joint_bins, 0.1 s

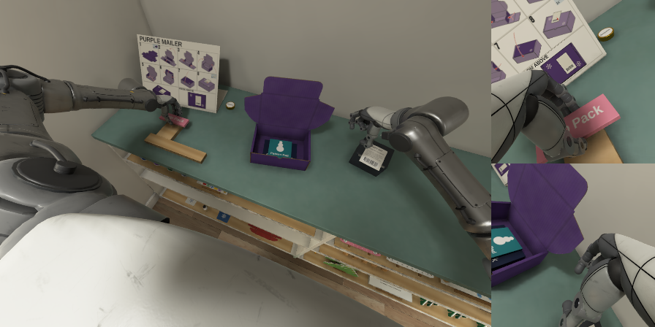R joints 38 42 -38 112 46 -68 20, 664 -144 203, 7 5 -100, 78 61 9, 29, tips 15 19 123, 16 83 124, 7 47 80, -11 43 71. L joints 36 79 -71 82 82 -19 18, 598 606 49, -5 -9 -99, -100 0 5, 40, tips 14 -21 134, 25 -77 136, 7 -77 135, -11 -77 131. Torso joints 865. Base. Head 24 57. Camera 120 30 700, 49 21 -84, 40 -92 0

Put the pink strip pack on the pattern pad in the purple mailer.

128 128 128 128 128 128 128 73 128 128 128 128 128 128 128 128 128 128 128 128 130 135 130 136 127 123 133 62 128 128 128 128 128 128 128 128 128 128 128 128 128 128 128 128 128 128
